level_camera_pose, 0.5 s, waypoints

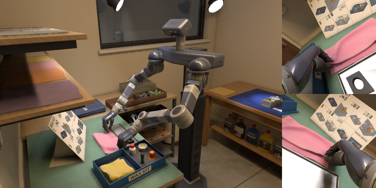R -262 750 1260, -9 97 -22, -83 -20 -53, 0, tips 17 42 125, 24 52 126, 7 48 125, -10 43 56, -22 42 51. L -140 750 1049, -21 98 -2, 86 20 46, 0, tips 13 -38 126, 23 -50 125, 6 -50 125, -10 -43 55, -22 -42 50. Base. Camera 1576, -1 35 94, 100 3 0
R435687565491597478417480447000t500500500i500500500m500500500r500500500l500500500 L465688512479598498586520546000t500500500i500500500m500500500r500500500l500500500 B500500500

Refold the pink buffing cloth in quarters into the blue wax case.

R436687566t500516494i498491497m499492496 Lt504480493i498509496m500507496l501502502 B500500501
